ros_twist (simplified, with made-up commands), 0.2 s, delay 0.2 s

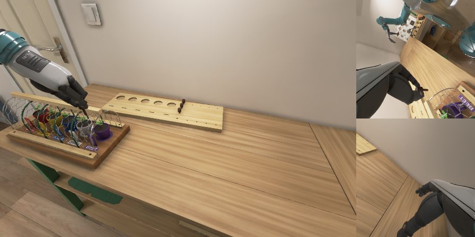R 502 -308 239, 0 0 -100, 100 0 0, 96, tips 15 -12 123, 21 106 124, 4 106 125. L 380 408 216, 38 7 -92, -18 98 0, 4, tips 15 -32 124, 16 -58 126, 6 -45 63. Base. Head 27 37. Camera 207 40 417, 70 37 -61, 46 -89 0

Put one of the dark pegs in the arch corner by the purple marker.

right_twist: {linear: {x: 0.000, y: 0.000, z: 0.000}, angular: {x: 0.00, y: 0.00, z: 0.00}}
right_gripper: {position: 0.096}
right_thumb: {thumb_x: 0.000, thumb_y: 0.000, thumb_z: 0.000}
right_index: {index_x: 0.000, index_y: 0.000, index_z: 0.000}
right_middle: {middle_x: 0.000, middle_y: 0.000, middle_z: 0.000}
left_twist: {linear: {x: -0.050, y: 0.022, z: -0.128}, angular: {x: 0.00, y: 0.00, z: 0.00}}
left_gripper: {position: 0.000}
left_thumb: {thumb_x: 0.000, thumb_y: 0.000, thumb_z: 0.000}
left_index: {index_x: 0.000, index_y: 0.000, index_z: 0.000}
left_middle: {middle_x: 0.000, middle_y: 0.000, middle_z: 0.000}
cmd_vel: {linear: {x: 0.000, y: 0.000}, angular: {z: 0.00}}
head: {pan: 0.00, tilt: 0.00}
